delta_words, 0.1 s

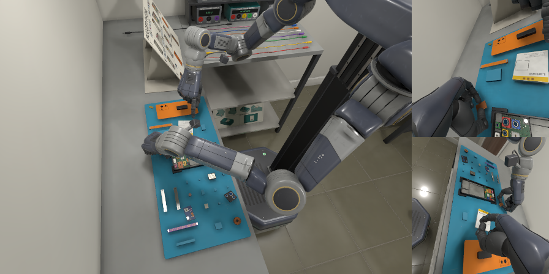R -10 643 619, 5 98 19, -26 19 -95, 0, tips 33 78 94, 29 110 121, 5 40 64, -10 37 59, -22 38 55. L -125 705 418, 0 100 0, 74 0 -67, 4, tips 17 -33 106, 18 -60 108, 7 -44 69, -10 -41 61, -22 -40 55. Base. Camera 1518, 4 82 57, 100 -5 0

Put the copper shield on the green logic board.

R right 0t500500500i499500500m500499500r500500500l500500501 L right 1 up 10 near 2 ccw 1 close 3t500499499i501503499r500500500l500500500 B500500500
